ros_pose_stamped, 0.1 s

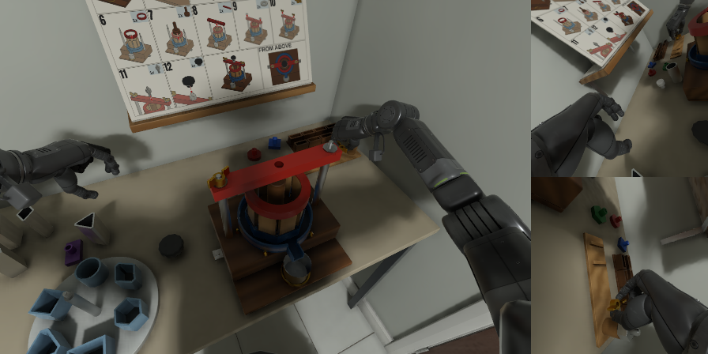R 657 -401 48, 32 -25 -91, 60 80 0, 7, tips 15 31 124, 15 63 125, 7 44 67, -10 42 60, -21 40 54. L 520 231 181, 21 -15 -97, -80 55 -26, 44, tips 15 -17 125, 23 -77 126, 6 -76 125, -10 -41 66, -21 -39 60. Base. Head -13 43. Camera 112 -18 579, 65 -16 -74, -22 -98 2
right_pose: {position: {x: 0.6573, y: -0.4011, z: 0.0478}, orientation: {x: 0.311, y: 0.927, z: -0.067, w: 0.197}}
right_gripper: {position: 0.0074}
right_thumb: {thumb_x: 0.0149, thumb_y: 0.0313, thumb_z: 0.1242}
right_index: {index_x: 0.0155, index_y: 0.0632, index_z: 0.1253}
right_middle: {middle_x: 0.0067, middle_y: 0.0441, middle_z: 0.0668}
right_ring: {ring_x: -0.0096, ring_y: 0.0417, ring_z: 0.0596}
right_little: {little_x: -0.0215, little_y: 0.0404, little_z: 0.0538}
left_pose: {position: {x: 0.5202, y: 0.2305, z: 0.1808}, orientation: {x: -0.460, y: 0.878, z: -0.115, w: 0.059}}
left_gripper: {position: 0.0444}
left_thumb: {thumb_x: 0.0148, thumb_y: -0.0170, thumb_z: 0.1246}
left_index: {index_x: 0.0234, index_y: -0.0766, index_z: 0.1257}
left_middle: {middle_x: 0.0059, middle_y: -0.0761, middle_z: 0.1252}
left_ring: {ring_x: -0.0099, ring_y: -0.0406, ring_z: 0.0660}
left_little: {little_x: -0.0211, little_y: -0.0388, little_z: 0.0600}
base: {forward: 0.0000, left: 0.0000, turn_left: 0.000}
head: {pan: -0.220, tilt: 0.758}

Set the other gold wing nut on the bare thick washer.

right_pose: {position: {x: 0.6435, y: -0.3845, z: 0.0946}, orientation: {x: 0.303, y: 0.930, z: -0.066, w: 0.197}}
right_gripper: {position: 0.0000}
right_thumb: {thumb_x: 0.0158, thumb_y: 0.0364, thumb_z: 0.1226}
right_index: {index_x: 0.0163, index_y: 0.0577, index_z: 0.1236}
right_middle: {middle_x: 0.0066, middle_y: 0.0440, middle_z: 0.0673}
right_ring: {ring_x: -0.0096, ring_y: 0.0419, ring_z: 0.0592}
right_little: {little_x: -0.0212, little_y: 0.0405, little_z: 0.0537}
left_pose: {position: {x: 0.5198, y: 0.2308, z: 0.1810}, orientation: {x: -0.460, y: 0.878, z: -0.116, w: 0.059}}
left_gripper: {position: 0.0442}
left_thumb: {thumb_x: 0.0147, thumb_y: -0.0171, thumb_z: 0.1246}
left_index: {index_x: 0.0234, index_y: -0.0767, index_z: 0.1257}
left_middle: {middle_x: 0.0059, middle_y: -0.0760, middle_z: 0.1252}
left_ring: {ring_x: -0.0099, ring_y: -0.0407, ring_z: 0.0660}
left_little: {little_x: -0.0208, little_y: -0.0387, little_z: 0.0600}
base: {forward: -0.0002, left: -0.0002, turn_left: 0.000}
